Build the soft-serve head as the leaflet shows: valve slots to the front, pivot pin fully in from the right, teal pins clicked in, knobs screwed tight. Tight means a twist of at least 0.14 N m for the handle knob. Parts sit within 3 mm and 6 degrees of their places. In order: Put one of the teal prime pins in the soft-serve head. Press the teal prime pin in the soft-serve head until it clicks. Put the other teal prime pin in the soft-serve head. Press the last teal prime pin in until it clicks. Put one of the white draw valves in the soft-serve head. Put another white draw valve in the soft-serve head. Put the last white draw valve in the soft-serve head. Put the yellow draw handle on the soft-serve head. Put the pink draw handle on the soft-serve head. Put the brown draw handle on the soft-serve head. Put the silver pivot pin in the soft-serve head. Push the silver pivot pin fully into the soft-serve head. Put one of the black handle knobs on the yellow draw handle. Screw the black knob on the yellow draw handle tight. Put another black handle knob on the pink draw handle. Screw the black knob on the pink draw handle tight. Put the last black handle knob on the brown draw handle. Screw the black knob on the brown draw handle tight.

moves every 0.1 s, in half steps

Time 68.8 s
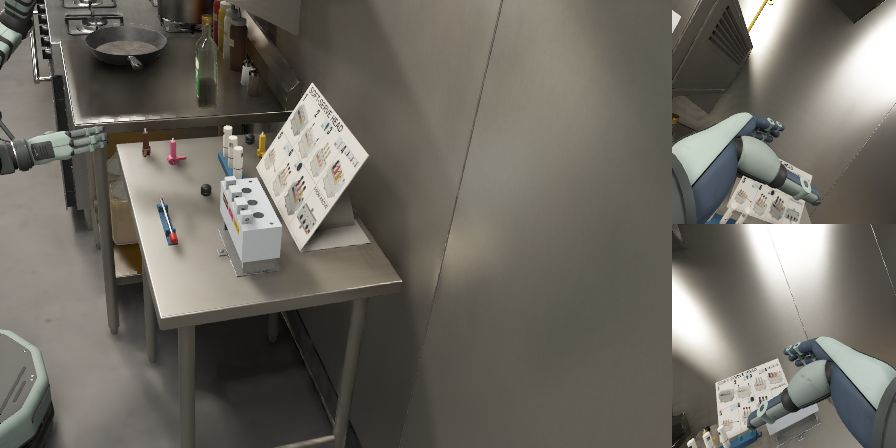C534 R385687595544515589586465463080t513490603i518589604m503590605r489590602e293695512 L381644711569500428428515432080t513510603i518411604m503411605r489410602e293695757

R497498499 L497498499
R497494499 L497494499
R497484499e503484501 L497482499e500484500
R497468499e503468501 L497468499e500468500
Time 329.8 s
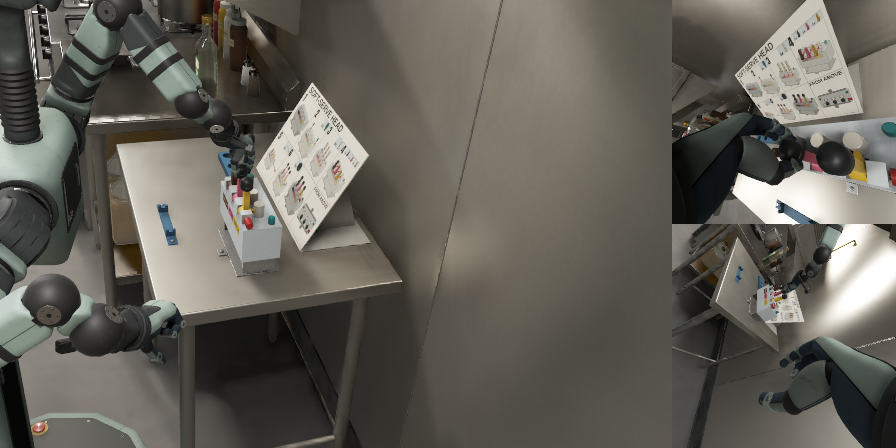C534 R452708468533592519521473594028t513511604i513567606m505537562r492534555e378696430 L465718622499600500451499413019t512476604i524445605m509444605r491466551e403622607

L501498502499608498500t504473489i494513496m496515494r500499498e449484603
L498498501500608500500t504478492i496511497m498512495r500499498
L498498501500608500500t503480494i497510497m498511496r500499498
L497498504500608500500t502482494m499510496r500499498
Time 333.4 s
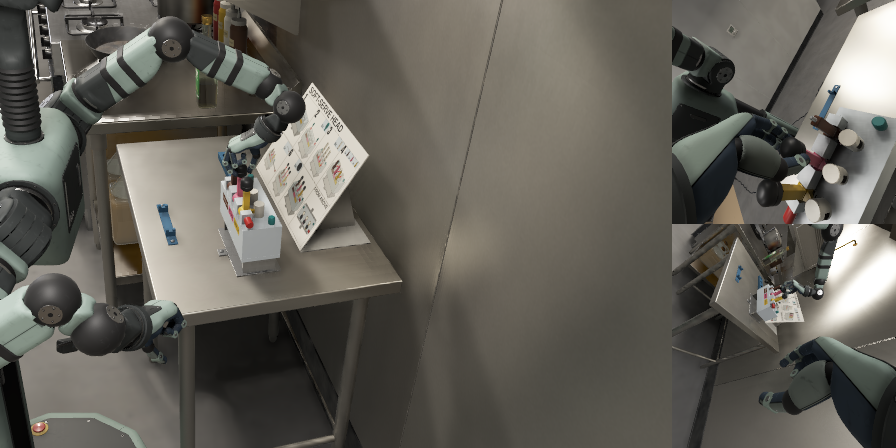C534 R452708468533592519521473594028t513511604i513567606m505537562r492534555e379696430 L465718622499600500600501504022t523478604i520439605m503447605r491464547e426642619

L496496505499486498500t494510500i500491500m501487500r500501504
L496486505499488498500t491514500i500490500m501482500r500502505
L496474505500488500500t492513500i500489500m502484500r500502506
L496454514500478500500t495509500i500492500m502491500r500501505
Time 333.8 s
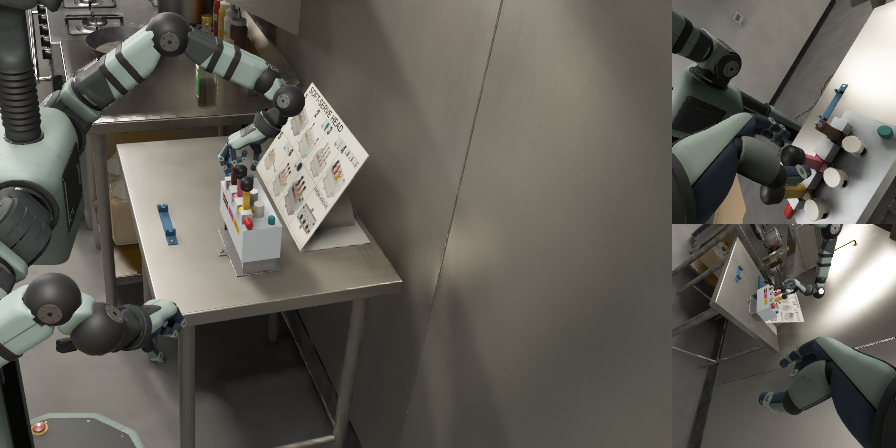C534 R452708468533592519521473594028t513511604i513567606m505537562r492534555e379696430 L465715623500600500599500513047t515490604i520429606m504430605r491466551e424640623

L496442525500468500500i500496499
L494450547500458500500t499502500i500500499r500500502
L492468564500450500500t499501500i500502500
L490484574500444500500
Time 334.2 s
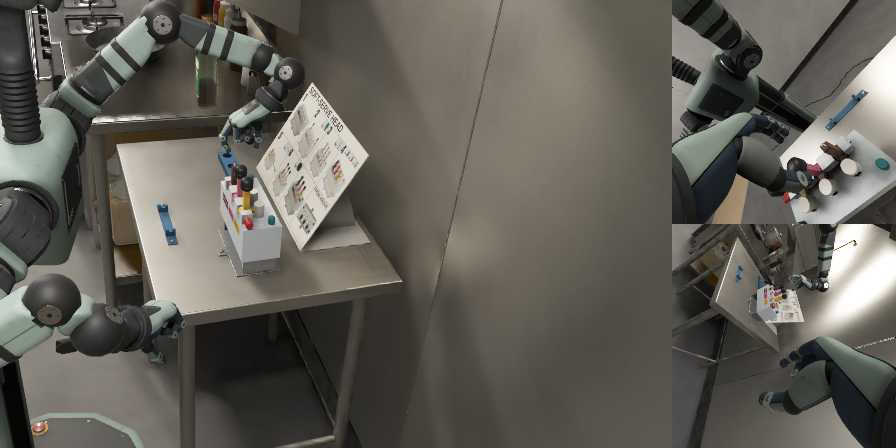C534 R452708468533592519521473594028t513511604i513567606m505537562r492534555e379696430 L464705630500600500593500537055t513494604i520425605m505427605r491466555e418639636

L491496576500444500500
L492504573500444500500
L492512568500446500500
L493526563500446500500r500500501
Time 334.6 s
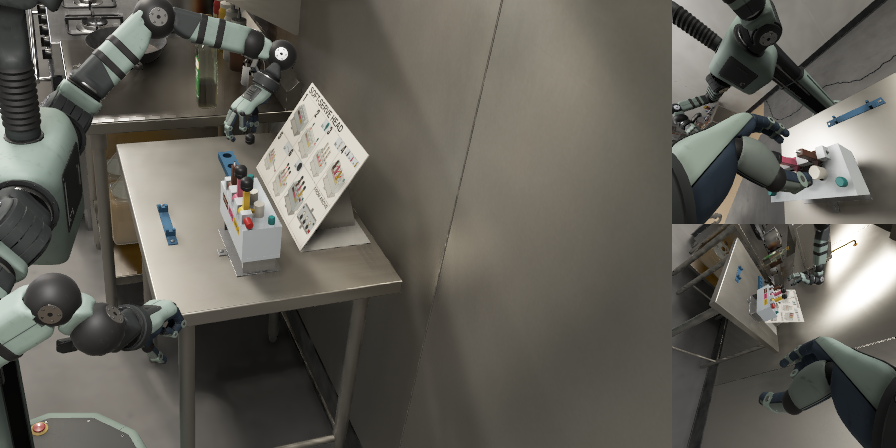C534 R452708468533592519521473594028t513511604i513567606m505537562r492534555e379696430 L463706647500600499566501575055t513495604i520427605m506427605r491466555e412642648

L494542556500444500500
L493552550500444500500
L494558547502446499500
L494558547502446499500
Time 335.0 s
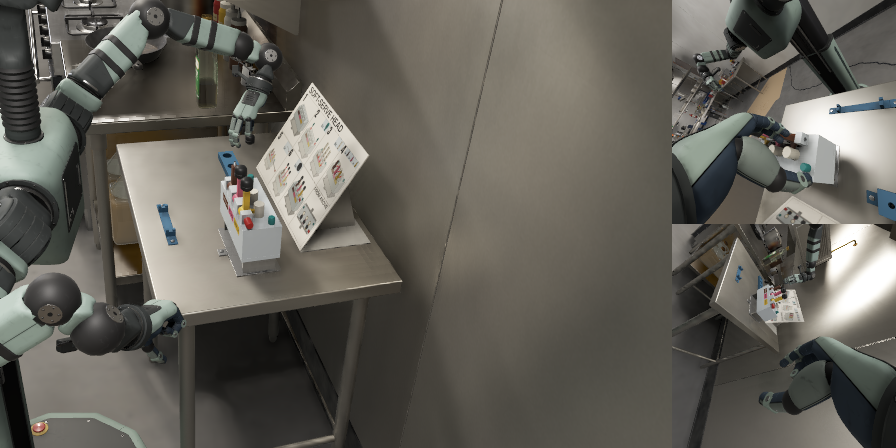C534 R452708468533592519521473594028t513511604i513567606m505537562r492534555e379696430 L462716658499600499531501595055t513495604i520427605m506427605r491466556e407646658

L493558545500444500500
L495558544499444498500
L495558544501446497500
L495554544502448499500
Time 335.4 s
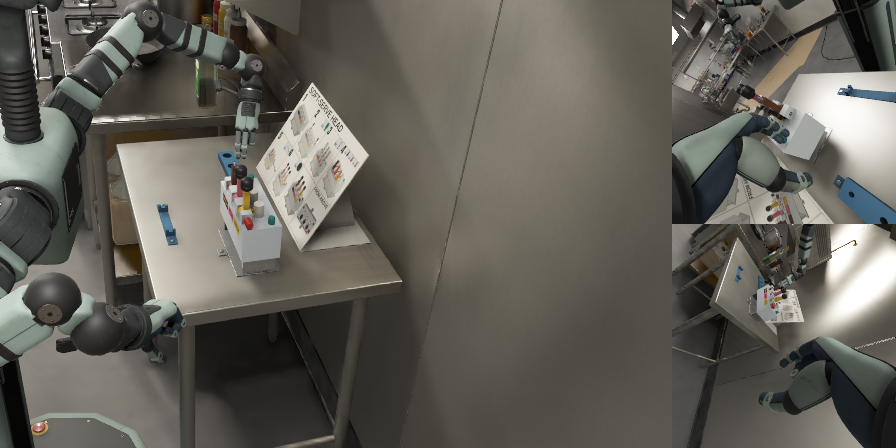C534 R452708468533592519521473594028t513511604i513567606m505537562r492534555e379696430 L461729668500600499490501599055t513495604i520427605m506427605r491466556e401652666

L494550540500452500500
L497540531500462500500
L495526521500474500500e481518520
L497512511
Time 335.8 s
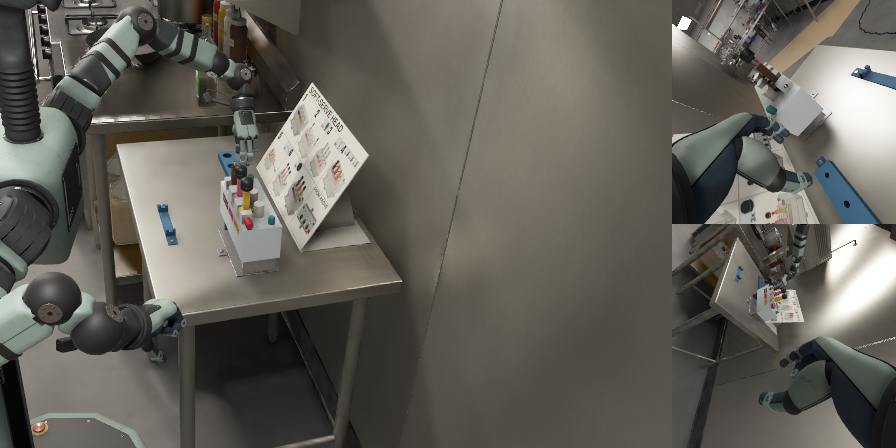C534 R452708468533592519521473594028t513511604i513567606m505537562r492534555e379696430 L460738675499600499462501593055t513495604i520427605m506427605r491466556e396656671

L498502501501496497500
hold
L497498499500500500500
hold
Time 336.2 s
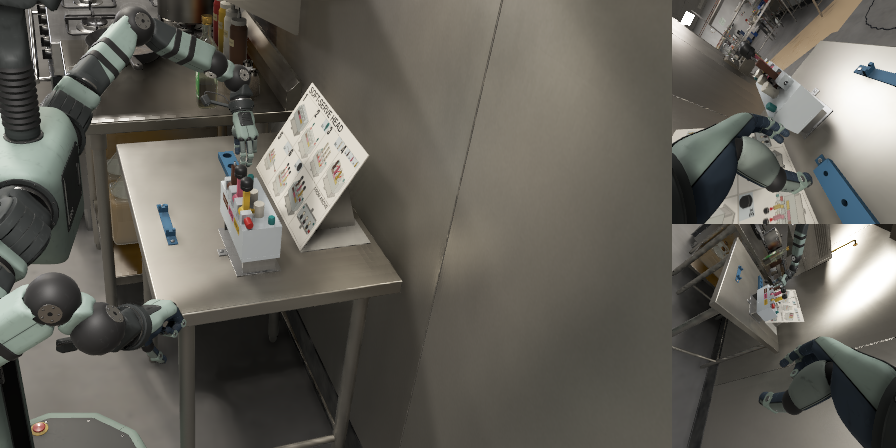C534 R452708468533592519521473594028t513511604i513567606m505537562r492534555e378696430 L460738675500600499460501592055t513495604i520427605m506427605r491466556e396657672

hold
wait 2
L496498497
hold
L496498497
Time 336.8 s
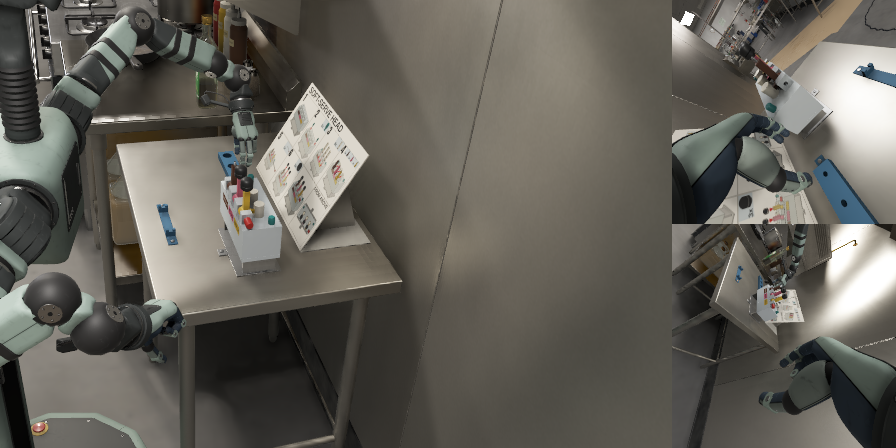C534 R452708468533592519521473594028t513511604i513567606m505537562r492534555e379696430 L460738675500600499461501592055t513495604i520427605m506427605r491466556e396657671

hold
hold
hold
B500504500
B501514499
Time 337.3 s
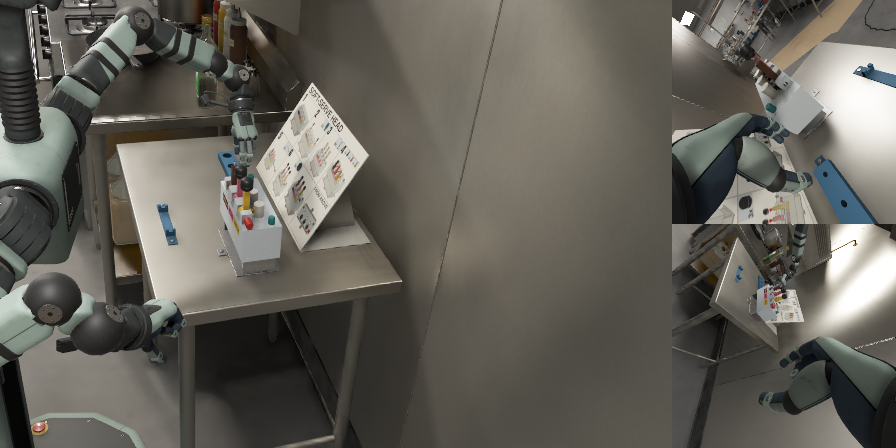C534 R452708468533592519521473594028t513511604i513567606m505537562r492534555e378696431 L460738675500600499461501592055t513495604i520427605m506427605r491466556e395656672

B503529497
B504543496
L499506514 B505552496
B506556496
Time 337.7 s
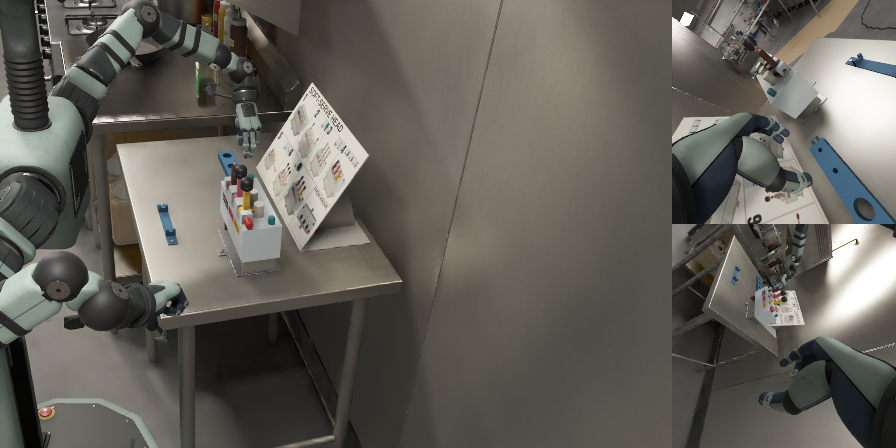C534 R451708484533592519522473594028t513511604i513567606m505537562r492534555e377696447 L461738690500600499461501592055t513495604i520427605m506427605r491466556e397657688

B506554496
B504547496
B503535497
B502520498
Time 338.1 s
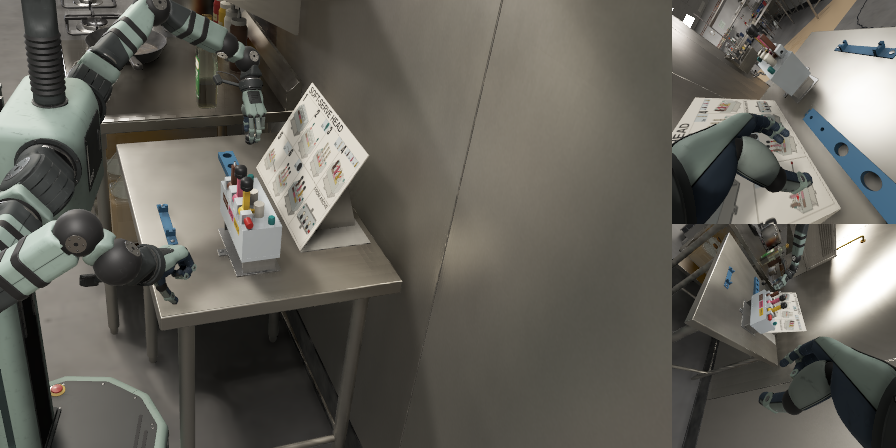C534 R450708505534592518523473594028t513511604i513567606m505537562r492534555e376696467 L463739711500600499462501593055t513495604i520427605m506427605r491466556e398656708

hold
hold
hold
hold
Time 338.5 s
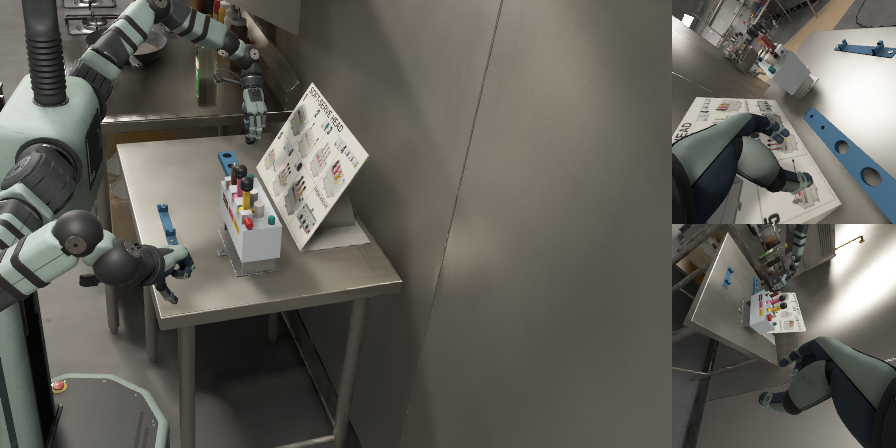C534 R450708504533592519523473593028t513511604i513567606m505537562r492534555e376696468 L463738710500600500463500593055t513495604i520427605m506427605r491466556e398656709

hold
hold
hold
hold
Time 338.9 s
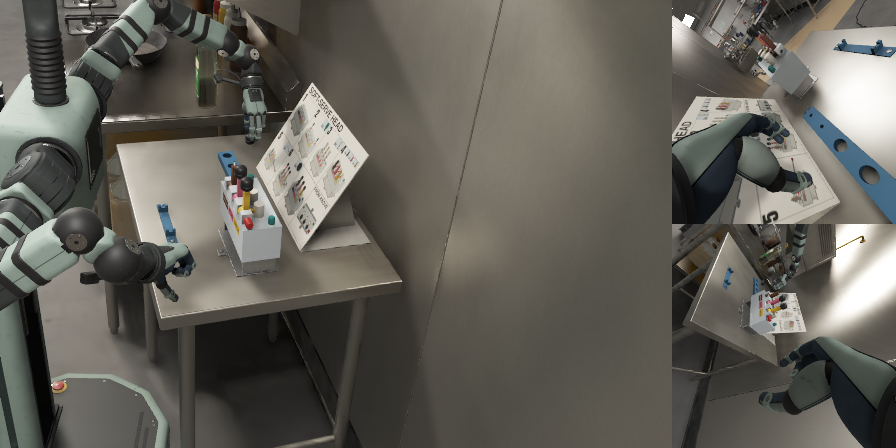C534 R450708505534592518523473594028t513511604i513567606m505537562r492534555e376696468 L463738711500600499463501593055t513495604i520427605m506427605r491466556e398656709

hold
L498502508500490500500
L496508523500478500500
L496516539500464500500
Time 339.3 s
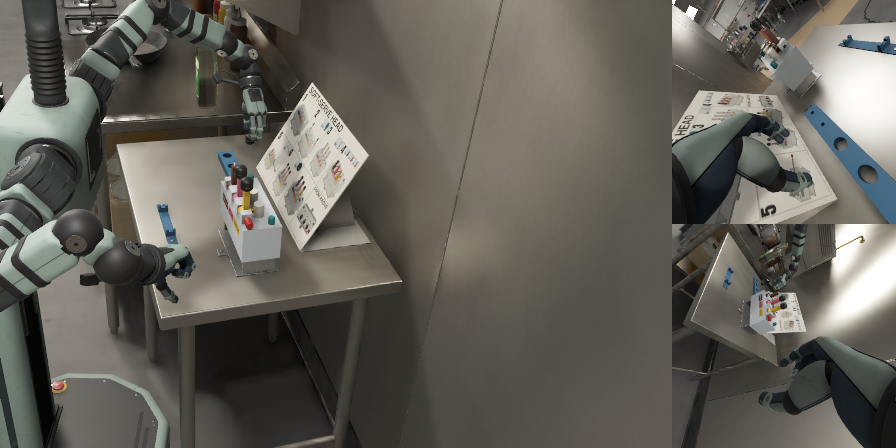C534 R451708505534592519523473593028t513511604i513567606m505537562r492534555e376696468 L463739713500600499456501590055t513495604i520427605m506427605r491466556e397657710

L495520549500454500500
L496524555500448500500
L496524555500446500500
L497524557500444500500
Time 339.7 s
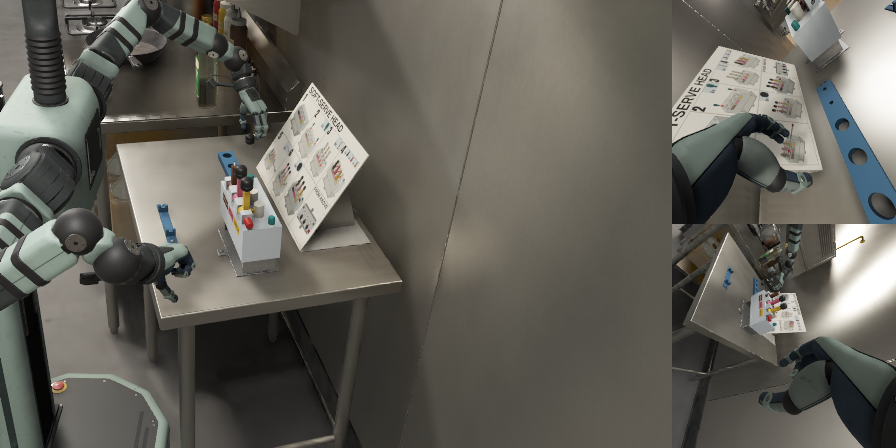C534 R450708505534592518523473593028t513511604i513567606m505537562r492534555e376696468 L463744724500600499426501568055t513495604i520427605m506427605r491466556e390662714

L497522557502444499500
L497522557502444499500
L494524556500444500500
L497524557500444500500
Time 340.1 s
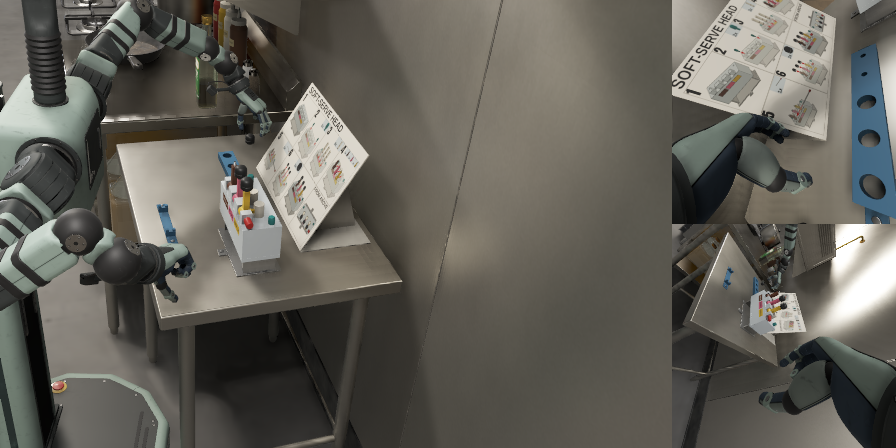C534 R450708505534592519523473593028t513511604i513567606m505537562r492534555e376696468 L462750736500600499405500532055t513495604i520427605m506427605r491466556e385666717

L497524557500444500500e485526510
L497524557500444500500e491526509
L496524555502446499500e497522506
L496522555503446501500e505520504
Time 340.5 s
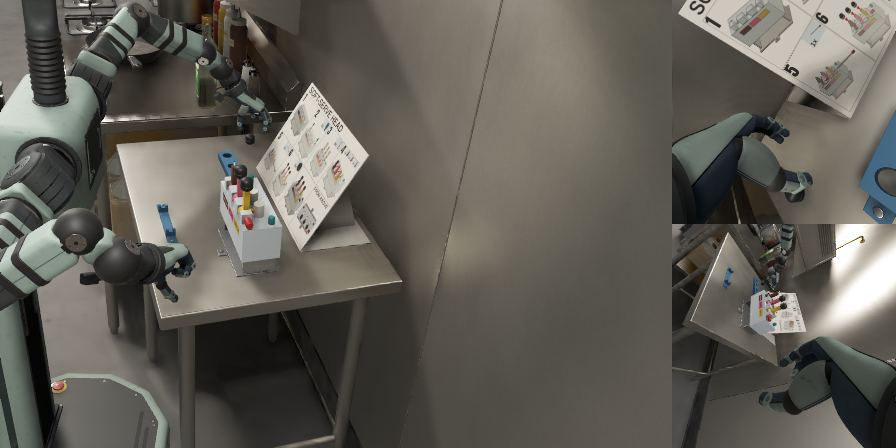C534 R450708505534592518523473593028t513511604i513567606m505537562r492534555e376696468 L462755748500600499400500491055t513495604i520427605m506427605r491466556e383671719

L498522554500444500500
L497522552500446500500
L497522549500452500500
L498516538502462499500
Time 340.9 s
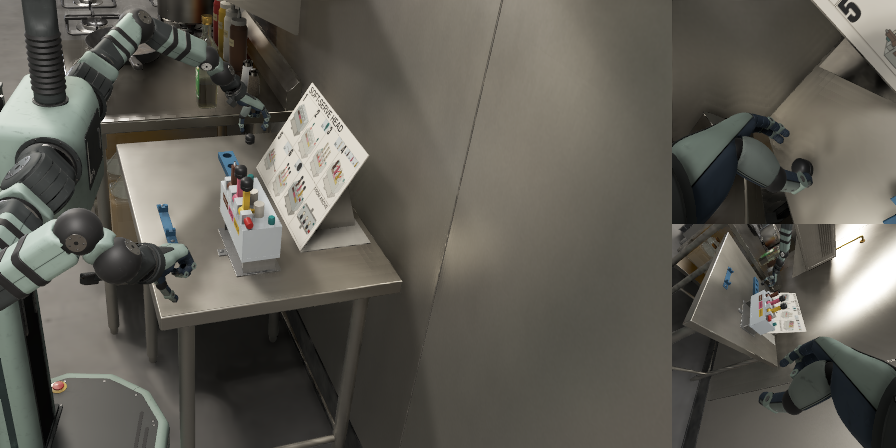C534 R450708505534592518523473593028t513511604i513567606m505537562r492534555e376696468 L461759758500600498410500457055t513495604i520427605m506427605r491466556e386675719

L497510524500474500500
L498502513500488500500
hold
L499498498502500499500
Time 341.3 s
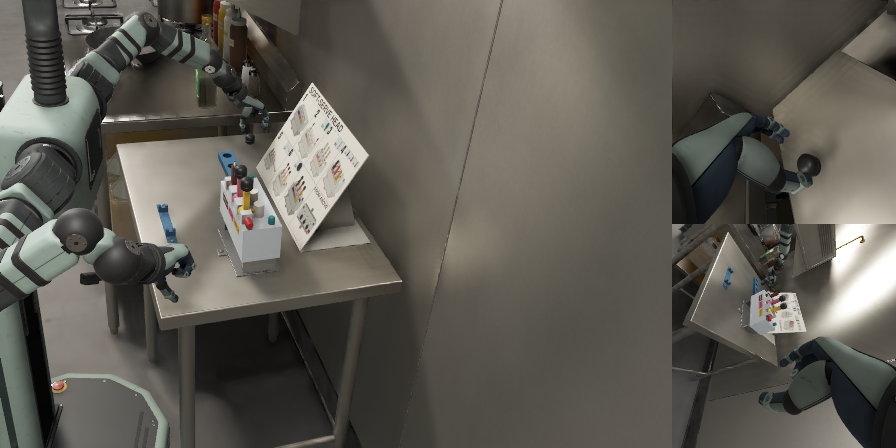C534 R450708505534592518523473593028t513511604i513567606m505537562r492534555e376696468 L461762763500600498418499443055t513495604i520427605m506427605r491466556e389676719

hold
hold
hold
hold
L494512506t500496500i500503500m500503500
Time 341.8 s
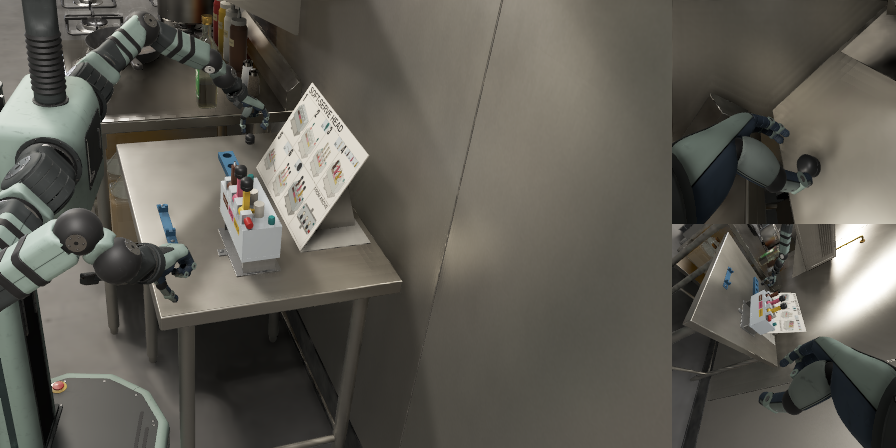C534 R450708505534592518523473593028t513511604i513567606m505537562r492534555e376696468 L461762763501600499418500443055t513495604i520427605m506427605r491466556e389676719

L490528510t500494500i500504500m500505500
L490540510i500504500
L492540507t500495500i500504500m500505500
L495536503t500496500i500505500m500505500
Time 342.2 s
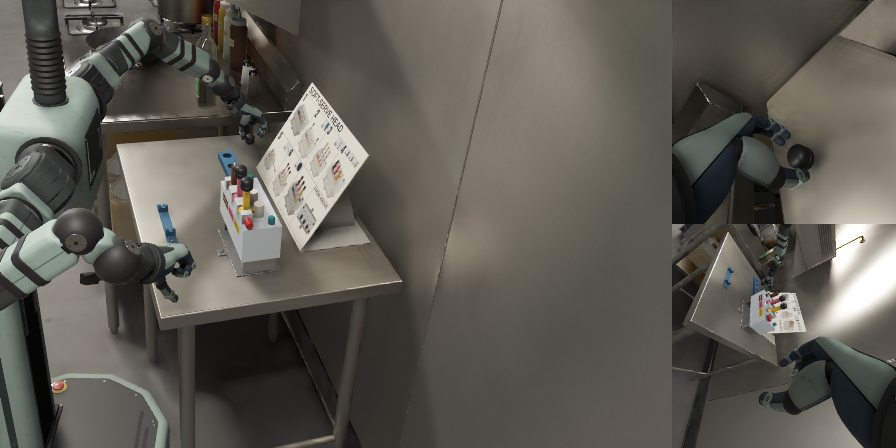C534 R450708505534592518523473593028t513511604i513567606m505537562r492534555e376696468 L459770765500600499418500443044t513488604i520432605m505432605r491466556e391680719

L497530499500500500500t500496500i500505500m500505500
L499516498t500496500i500505500m500505500
L497504499t500496500i500505500m500504500
Li500505500m500504500
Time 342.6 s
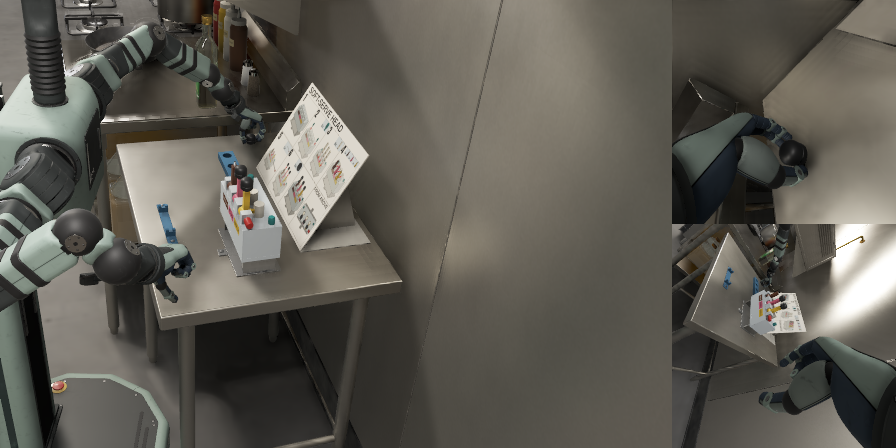C534 R450708505534592519523473593028t513511604i513567606m505537562r492534555e376696468 L460773765501600499418500443035t513485604i520437606m505438605r491466556e393682719

Lt500496500i500506500m500504500
Lt500496500i500506500m500504500
Lt500495500i500506500m500504500
Lt500495500i500506500m500504500
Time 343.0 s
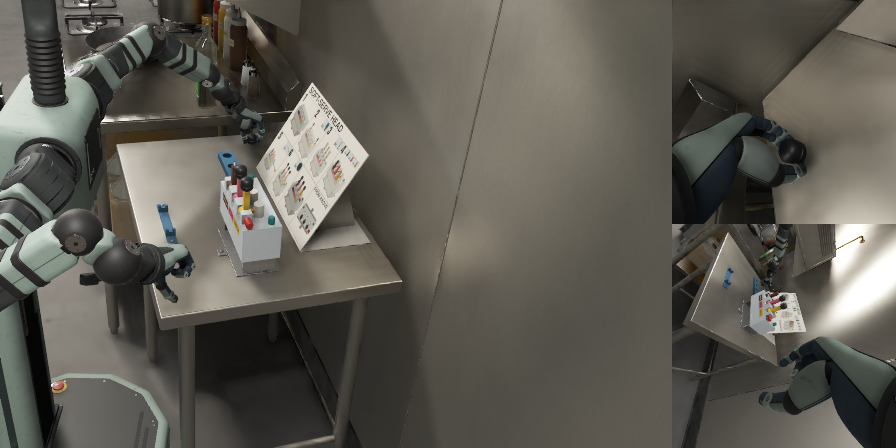C534 R450708505534592519523473593028t513511604i513567606m505537562r492534555e376696468 L460773765501600499418500443027t513482605i520442606m505443605r491466556e393682719

Lt500495500i500507500m500504501
Lt500495500i500507500m500504501
Lt500499500i500502499m500505500
L494502497m500506500
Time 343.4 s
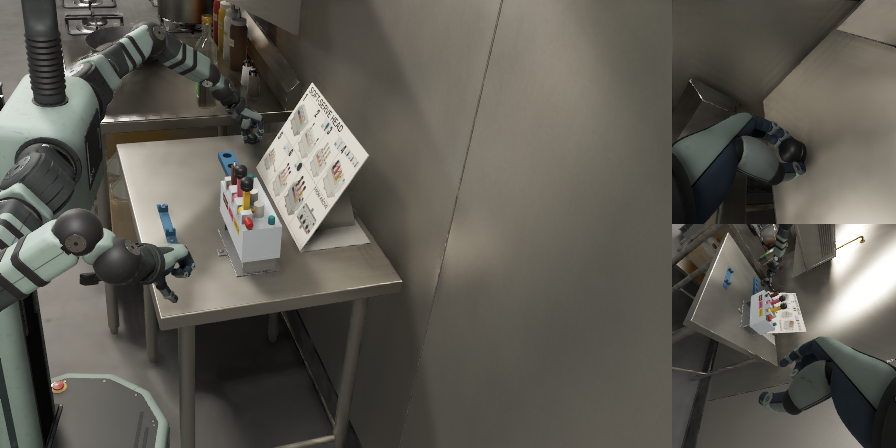C534 R450708505534592519523473593028t513511604i513567606m505537562r492534555e376696468 L460772765501600499418501443021t512480605i520444606m505448606r491466556e393682719

L494488489499498503500m500506500
L496470480500494500500t500497499i500503499m500501499
L497454454500490500500t501489498i499505499m500502498r500500499
L496446427500484500500t501484496i499507498m500504497r500500497
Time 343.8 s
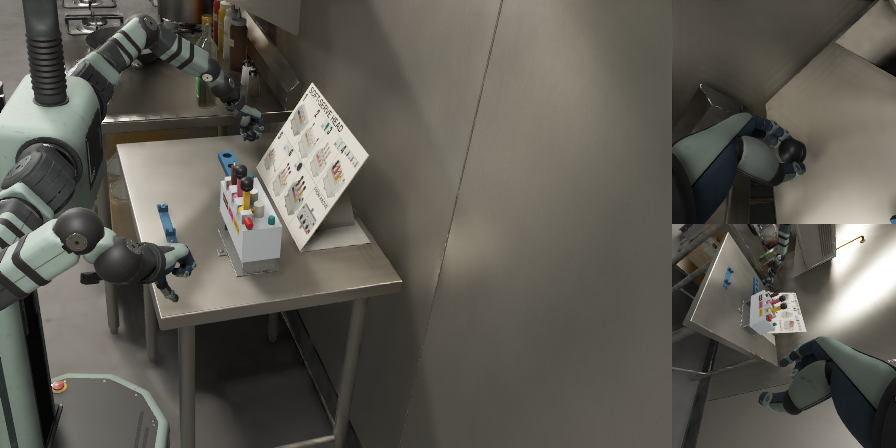C534 R450708505534592518523473594028t513511604i513567606m505537562r492534555e376696468 L460766758501600499421500439020t513480605i520445605m506450605r491466555e388677719

L497442411500482500500t501484496e462468502
L496442406501480502500t501484496i499509498m499506498
L496442406501480502500t501483495i498510497m499507497r500500498
L497442408500480500500t502483495i498511497r500500498
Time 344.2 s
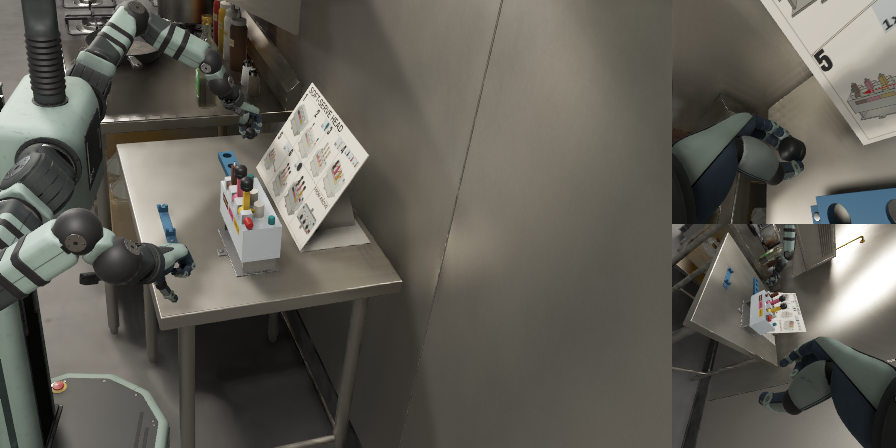C534 R450708505534592518523473593028t513511604i513567606m505537562r492534555e376696468 L460754739501600500431500428017t512478604i520444606m505451605r491466552e383669719

L497442408498480501500r500500498
L496442406499480503500r500500498
L498442405499478503500
L498444405500478500500r500499498
